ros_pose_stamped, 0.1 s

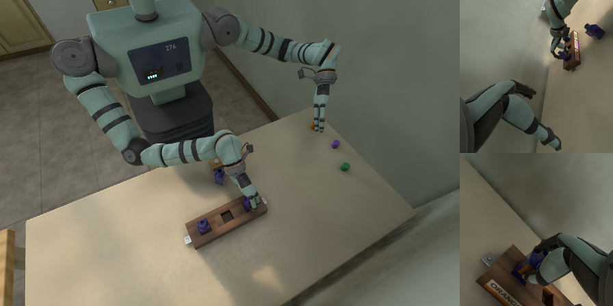R 565 76 72, 25 1 -97, 97 -1 25, 28, tips 13 18 105, 20 58 105, 6 58 105. L 467 382 202, 39 3 -92, -66 71 -26, 81, tips 13 10 103, 18 -89 104, 3 -90 105. Base. Camera 750 -101 724, -48 26 -83, 46 89 1
right_pose: {position: {x: 0.5652, y: 0.0761, z: 0.0717}, orientation: {x: 0.703, y: 0.700, z: 0.092, w: 0.086}}
right_gripper: {position: 0.0279}
right_thumb: {thumb_x: 0.0131, thumb_y: 0.0177, thumb_z: 0.1049}
right_index: {index_x: 0.0200, index_y: 0.0582, index_z: 0.1053}
right_middle: {middle_x: 0.0058, middle_y: 0.0582, middle_z: 0.1050}
left_pose: {position: {x: 0.4668, y: 0.3819, z: 0.2016}, orientation: {x: -0.375, y: 0.905, z: -0.062, w: 0.191}}
left_gripper: {position: 0.0806}
left_thumb: {thumb_x: 0.0127, thumb_y: 0.0104, thumb_z: 0.1033}
left_index: {index_x: 0.0178, index_y: -0.0891, index_z: 0.1042}
left_middle: {middle_x: 0.0034, middle_y: -0.0896, middle_z: 0.1052}
base: {forward: 0.0000, left: 0.0000, turn_left: 0.000}

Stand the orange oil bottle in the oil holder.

right_pose: {position: {x: 0.5656, y: 0.0754, z: 0.0669}, orientation: {x: 0.703, y: 0.700, z: 0.092, w: 0.086}}
right_gripper: {position: 0.0130}
right_thumb: {thumb_x: 0.0145, thumb_y: 0.0367, thumb_z: 0.1004}
right_index: {index_x: 0.0188, index_y: 0.0494, index_z: 0.1025}
right_middle: {middle_x: 0.0053, middle_y: 0.0494, middle_z: 0.1022}
left_pose: {position: {x: 0.4667, y: 0.3819, z: 0.2017}, orientation: {x: -0.375, y: 0.905, z: -0.062, w: 0.191}}
left_thumb: {thumb_x: 0.0127, thumb_y: 0.0102, thumb_z: 0.1033}
left_index: {index_x: 0.0178, index_y: -0.0890, index_z: 0.1043}
left_middle: {middle_x: 0.0034, middle_y: -0.0894, middle_z: 0.1053}
base: {forward: 0.0003, left: -0.0002, turn_left: 0.000}
